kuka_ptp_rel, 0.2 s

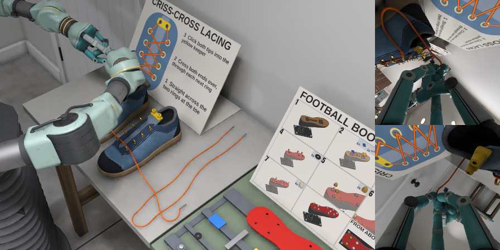R joints 103 11 -106 78 -21 32 1, 550 199 187, 0 93 -38, -98 -7 -19, 0, tips 0 -9 147, 6 4 144, -4 3 144. L joints 74 75 -72 123 -99 21 78, 531 217 186, 67 -70 -24, 74 66 13, 19, tips 0 -29 103, 12 -7 146, -6 -8 144. Torso joints 203. Base. Camera 461 -954 1000, 18 69 -70, 97 -26 0

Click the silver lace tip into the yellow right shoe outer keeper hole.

R: GRIP(3.9)
L: PTP_REL {A1 -0.23, A2 -0.38, A3 -0.07, A4 -0.08, A5 -1.14, A6 -0.15, A7 0.96}
L: GRIP(20.6)
L: SET_thumb({thumb_x 0.0, thumb_y 1.2, thumb_z -1.6})
